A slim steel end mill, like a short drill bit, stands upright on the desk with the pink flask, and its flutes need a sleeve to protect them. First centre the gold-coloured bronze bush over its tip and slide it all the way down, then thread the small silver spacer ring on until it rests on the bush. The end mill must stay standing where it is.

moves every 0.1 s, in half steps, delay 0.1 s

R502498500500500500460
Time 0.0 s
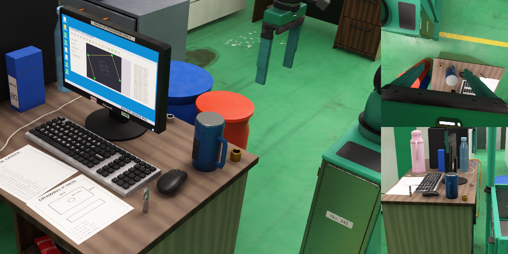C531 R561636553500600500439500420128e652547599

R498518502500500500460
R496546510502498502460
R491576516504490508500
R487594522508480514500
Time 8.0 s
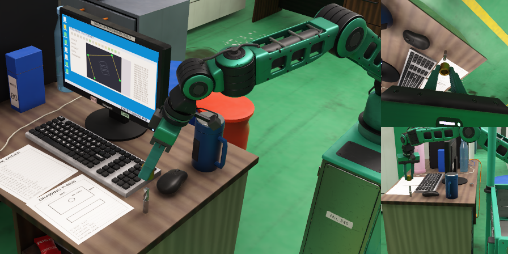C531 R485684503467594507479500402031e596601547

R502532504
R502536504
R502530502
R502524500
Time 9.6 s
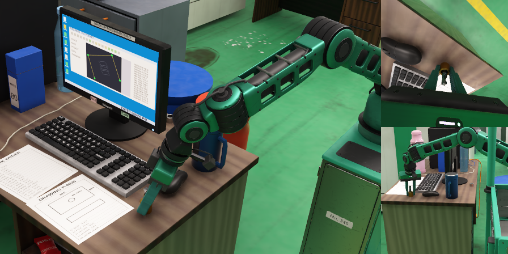C531 R484712504467594507479500402031e591609547

R502504500500500500527
hold
hold
hold
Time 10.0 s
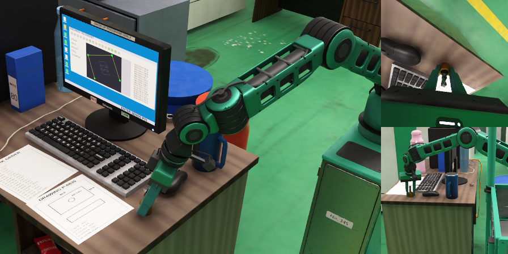C531 R484712504466594507479500402031e591610547

hold
hold
hold
hold
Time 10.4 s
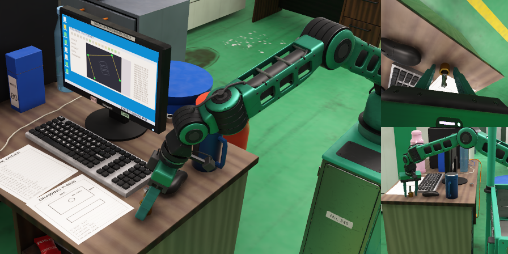C531 R484713504467594507479500402058e591610547

R506472498
R508444498500500500503
R512422498
R512416502
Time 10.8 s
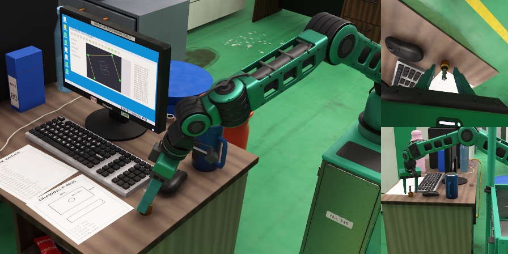C531 R485705504467594507479500402058e592607547

R519408515
R523410537
R530418557
R534430573
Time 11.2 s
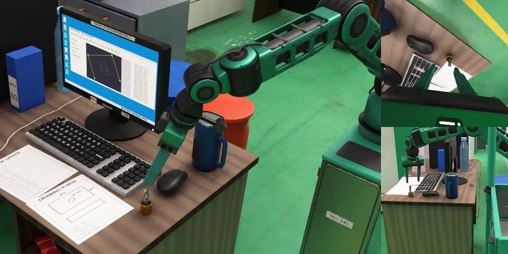C531 R489686510466594507479500402061e598595551

R535440585
R537448593
R537458597
R537466597
